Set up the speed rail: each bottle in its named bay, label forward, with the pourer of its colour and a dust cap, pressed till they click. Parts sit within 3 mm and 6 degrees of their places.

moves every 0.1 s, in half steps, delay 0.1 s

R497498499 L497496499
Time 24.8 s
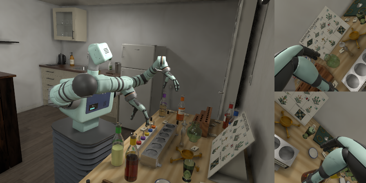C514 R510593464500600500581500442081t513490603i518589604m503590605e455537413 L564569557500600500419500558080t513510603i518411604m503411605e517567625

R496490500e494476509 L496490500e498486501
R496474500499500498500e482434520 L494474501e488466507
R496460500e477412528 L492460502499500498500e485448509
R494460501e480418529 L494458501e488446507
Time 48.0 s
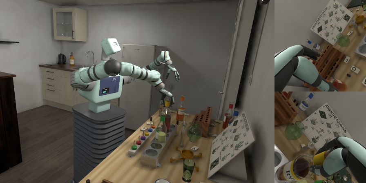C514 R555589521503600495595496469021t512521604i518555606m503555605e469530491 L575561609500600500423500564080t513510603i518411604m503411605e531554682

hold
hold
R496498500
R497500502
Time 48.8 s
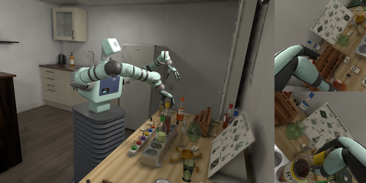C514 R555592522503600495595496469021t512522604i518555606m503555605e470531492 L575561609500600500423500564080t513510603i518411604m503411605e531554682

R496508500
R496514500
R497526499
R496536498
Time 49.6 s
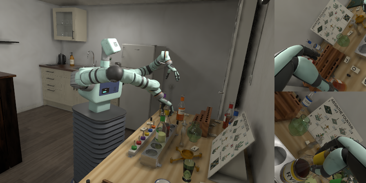C514 R555606521503600496595496469021t512522604i518555606m503555605e472538491 L575561609500600500423500564080t513510603i518411604m503411605e531554682

R496506498
R496504500
R496500500
hold
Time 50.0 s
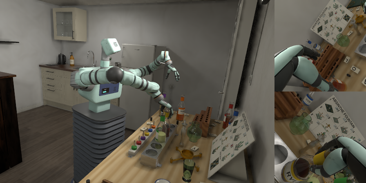C514 R555608521503600496595496469021t512522604i518555606m503555605e472540491 L575561609500600500423500564080t513510603i518411604m503411605e531554682

hold
R497500499t501510498i500492498m500497499
Rt499500500i500499500m500499500
Rt500499500i500501500m500501500
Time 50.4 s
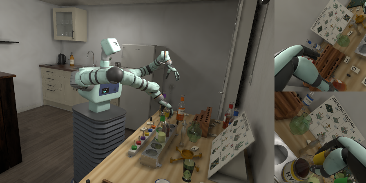C514 R555608521503600496595495469022t512520604i518556606m503555605e472540491 L575561610500600500423500564080t513510603i518411604m503411605e531554682

Rt500499500i500502500m500502500
Rt500499500i500502500m500503500
Rt500498500i500502500m500503500
R496496500t500492500i499509499m500508500
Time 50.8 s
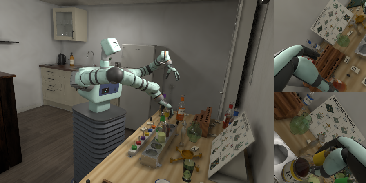C514 R555608521503600496595496469027t512518604i518559606m503558605e472540491 L575561609500600500423500564080t513510603i518411604m503411605e531554682

Rt501489499i499510499m501509500
Rt501493500
Rt501498500i500503500
Rm500502500
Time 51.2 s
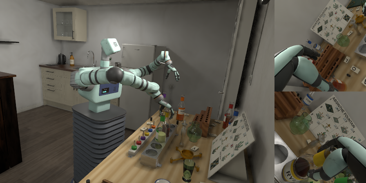C514 R555608521503600496595496469045t513510604i517568605m503567605e472540491 L575561610500600500423500564080t513510603i518411604m503411605e531554682

hold
hold
hold
R497482499 L505504501500498500500t500495501i500505501m500506500
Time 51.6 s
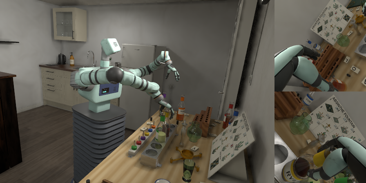C514 R555608521503600496595496469045t513511604i518568605m503568605e472540491 L575561609500600500423500564080t513510603i518411604m503411605e531554682

R497462499 L516512504500494500500t500489501i500511501m500511500
R497442499 L530524510500488500500t500489501i500512501m500512500
R495428499 L542534512500484500500t500488500i500511500m500512500
R490432495 L554544516499482498500t500489500i500511500m500512500
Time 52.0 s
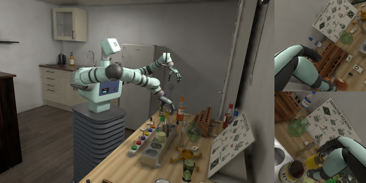C514 R555597521503600496595496469044t513511604i518568605m503568605e470533491 L582567611499600500418499558061t513498605i518424606m503424605e531555682

R482442485 L562552521501480497500t500497500i500501500m500501500
R462454464501500502500 L562554526502478499500t500487499i500508499m500504499
R441464445 L560554527500476500500t500496500i500503500m500503500
R427476430 L552550525499478498500t500491499i500506499m500505499
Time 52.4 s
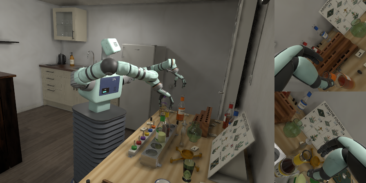C514 R548587514503600496595496469044t513511604i518568605m503568605e461526484 L597579617499600500410499544043t513487604i518433605m504430605e532557682

R420490422503500501500 L541542522501482497500t500502500i500499500m500502500
R418504421 L529530517501488497500i500499500
R419514420 L518518510501492497500
R420522422500500504500 L508506505
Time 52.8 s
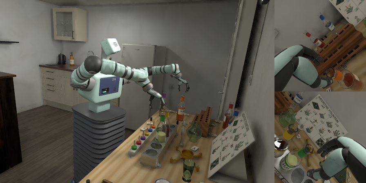C514 R531587497503600498595496469044t513511604i518568605m503568605e443526470 L604587620500600500406500534043t513488604i518432605m504432605e532557682

R423528423
R423532423
R424534424501500502500
R424534424
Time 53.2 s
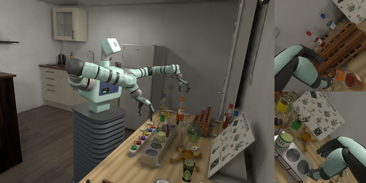C514 R514594480502600498595498469044t513511604i518568605m503568605e424530462 L605587620500600500406500534043t513489604i518432605m504432605e532557681

R424532424502502503500
R424530424
R425528422501500502500
R430522426
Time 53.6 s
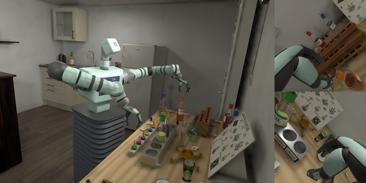C514 R498602464500600499595499469044t513511604i518568605m503568605e406535459 L605587620500600500406500534043t513489604i518432605m504432605e532557681

R435516434501500502500
R451510453
R470504469 L498498501
R484500484
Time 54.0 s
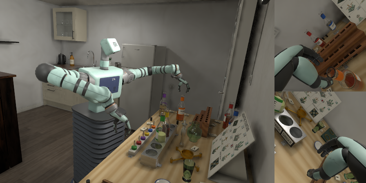C514 R487605453500600500595500469044t513511604i518568605m503568605e395537460 L604587620500600500406500534043t513489604i518432605m504432605e532557681

R495498496
hold
hold
hold
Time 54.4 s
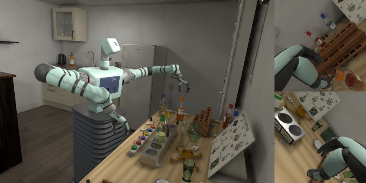C514 R487605452500600500595500469044t513511604i518568605m503568605e395537460 L605587620500600500406500534043t513489604i518432605m504432605e532557681

hold
L496494500
R498498501 L494492501
hold
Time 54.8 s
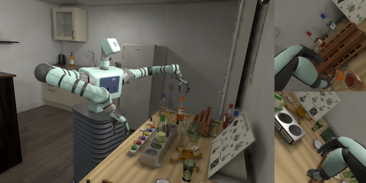C514 R487605452500600500595500469044t513511604i518568605m503568605e395537460 L604587620500600500406500534043t513489604i518432605m504432605e532557682

hold
L500506500
L500520500
L500534500
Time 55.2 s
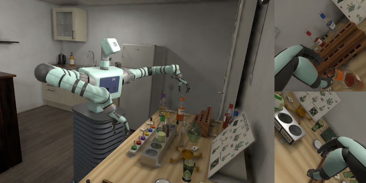C514 R487605452500600500595500469044t513511604i518568605m503568605e395537460 L605589620500600500406500534044t513489604i518432605m504432605e532558682

L500548500
L500556500
L498556501
L498548501
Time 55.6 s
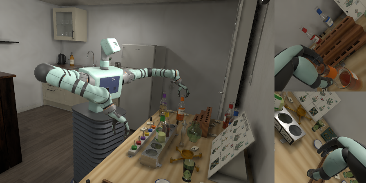C514 R487605452500600500595500469044t513511604i518568605m503568605e395537460 L605601620500600500406500534044t513489604i518432605m504432605e532562682

L497540499t500497500i500503500m500502500
L496528500t500495500i500505500m500504500
L497518502t500495500i500505500m500504500
L498508501t500496500i500505500m500504500
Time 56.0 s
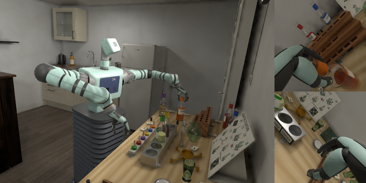C514 R487605452500600500595500469044t513511604i518568605m503568605e395537460 L605609620500600500406500534036t513485604i518437605m504435605e532565682

L498500501t500496500i500505500m500504500
Lt500496500i500505500m500504500
Lt500496500i500505500m500504500
Lt500496500i500500499m500504500
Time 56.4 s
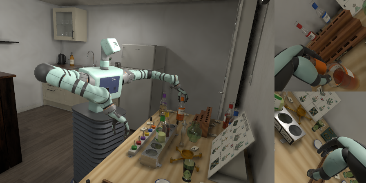C514 R487605452500600500595500469044t513511604i518568605m503568605e395537460 L605609620500600500406500534027t513481605i518441606m504441605e532565682

Lt500501500i500499500m500504501
Lm500504501
Lt500495499i500504500m500500499
Lt501487497i500509498m500502498
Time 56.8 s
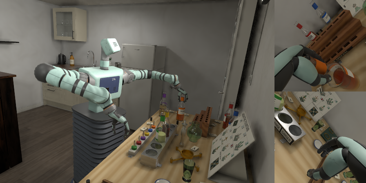C514 R487605452500600500595500469044t513511604i518568605m503568605e395537460 L605609620500600500406500534027t513481604i518441605m504442606e532565682

hold
Lt501487497i499509498m500505499
L496492500
L496486500i499509498
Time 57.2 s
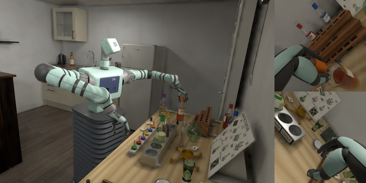C514 R487605452500600500595500469044t513511604i518568605m503568605e395537460 L605609620500600500406500534023t513478604i517442605m503442605e532565682

L497484499t501487496i500510497m500506498
L497480499500502500500t501486496i500511497
L496470500500508500500t502484495i500512496m500506498
L490460499500514500500t502482494i499513496
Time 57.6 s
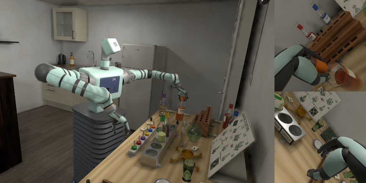C514 R487605452500600500595500469044t513511604i518568605m503568605e395537460 L605606620500600500407500537021t513477604i518443605m503444605e531564683

L479448492500520500500t502481494
L465442484500528500500
L452442475500532500500i500513496
L444446466500536500500
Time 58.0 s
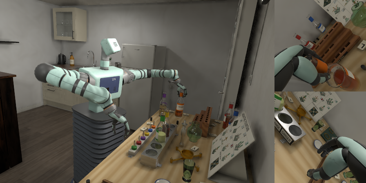C514 R487605452500600500595500469044t513511604i518568605m503568605e395537460 L599596617500600500416500554021t513477604i517443605m503444605e530563684

L441450461498538501500
L437454458498538501500
L436456457500538500500
L436458457500538500500
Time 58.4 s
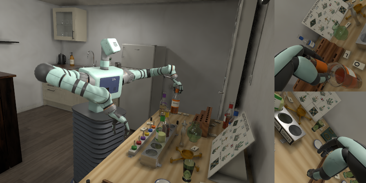C514 R487605452500600500595500469044t513511604i518568605m503568605e395537460 L586587608500600500434500576021t513477604i518443605m503444605e530563684

L436460459498538501500
L433462459499538503500
L433464459501538502500
L431464460500538500500
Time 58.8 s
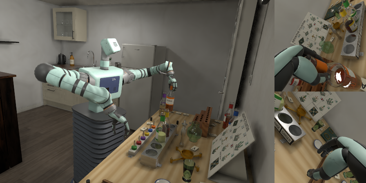C514 R487605452500600500595500469044t513511604i518568605m503568605e395537460 L572580599500600500459500591021t513477604i518443605m503444605e532559682

L432464461498536501500
L431466462498536501500
L429468463499538503500
L431470467499536503500
